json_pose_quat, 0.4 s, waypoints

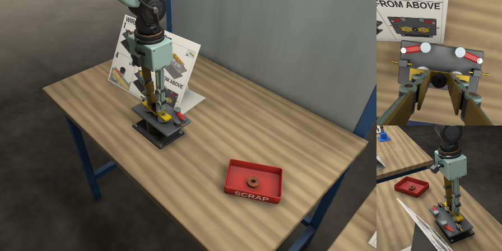R 860 -145 137, 0 0 -100, 0 -100 0, 41. Camera 350 -854 802, 51 54 -67, 73 -69 0
{"arm": {"position": [0.860, -0.145, 0.137], "rotation": [0.000, -1.000, 0.001, 0.001], "gripper": 0.041}}

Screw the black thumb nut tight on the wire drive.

{"arm": {"rotation": [0.000, -0.995, -0.095, 0.001], "gripper": 0.040}}
